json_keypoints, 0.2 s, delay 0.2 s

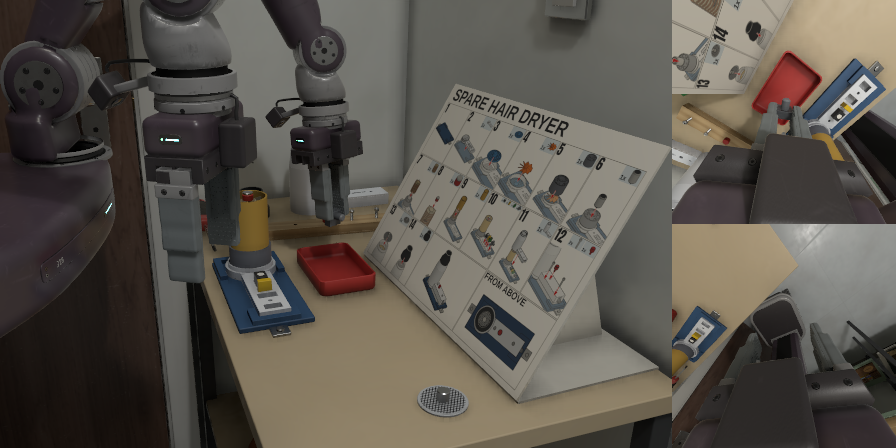R 316 -192 202, 1 0 -100, -26 -97 0, 71. L 436 185 105, 7 -8 -99, -74 -67 0, 21. Base. Camera 411 -738 429, 3 93 -35, 100 -3 0
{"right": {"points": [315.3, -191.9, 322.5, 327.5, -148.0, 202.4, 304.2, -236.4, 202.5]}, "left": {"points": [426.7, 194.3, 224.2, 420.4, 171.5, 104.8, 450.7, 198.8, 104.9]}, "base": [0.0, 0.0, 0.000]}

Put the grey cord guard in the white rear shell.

{"right": {"points": [315.2, -191.9, 322.4, 327.6, -148.0, 202.4, 304.3, -236.3, 202.4]}, "left": {"points": [380.9, 115.1, 218.3, 376.4, 98.7, 99.1, 394.3, 107.7, 98.9]}, "base": [0.0, -0.1, 0.000]}
